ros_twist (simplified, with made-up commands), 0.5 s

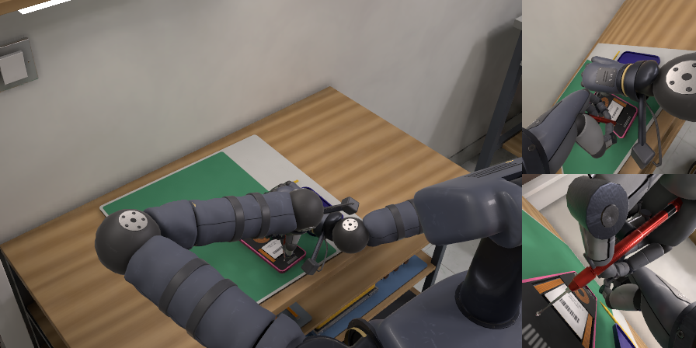R 608 68 836, 73 24 -64, 46 51 73, 0, tips 35 65 102, 20 42 63, 5 40 64, -10 38 59, -22 37 55. L 472 81 852, -5 5 -100, -99 10 5, 0, tips 17 -34 106, 19 -54 108, 6 -45 62, -10 -43 56, -22 -42 51. Base. Camera -283 470 1796, 69 -31 -66, -39 -92 2

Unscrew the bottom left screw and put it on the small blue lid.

right_twist: {linear: {x: 0.000, y: 0.000, z: 0.000}, angular: {x: 0.00, y: 0.00, z: 0.00}}
right_gripper: {position: 0.000}
right_thumb: {thumb_x: 0.000, thumb_y: 0.000, thumb_z: 0.000}
right_index: {index_x: 0.000, index_y: 0.000, index_z: 0.000}
right_middle: {middle_x: 0.000, middle_y: 0.000, middle_z: 0.000}
right_ring: {ring_x: 0.000, ring_y: 0.000, ring_z: 0.000}
right_little: {little_x: 0.000, little_y: 0.000, little_z: 0.000}
left_twist: {linear: {x: -0.001, y: 0.000, z: 0.000}, angular: {x: 0.00, y: -0.01, z: 0.26}}
left_gripper: {position: 0.000}
left_thumb: {thumb_x: 0.000, thumb_y: 0.000, thumb_z: 0.000}
left_index: {index_x: 0.000, index_y: 0.000, index_z: 0.000}
left_middle: {middle_x: 0.000, middle_y: 0.000, middle_z: 0.000}
left_ring: {ring_x: 0.000, ring_y: 0.000, ring_z: 0.000}
left_little: {little_x: 0.000, little_y: 0.000, little_z: 0.000}
cmd_vel: {linear: {x: 0.000, y: 0.000}, angular: {z: 0.000}}
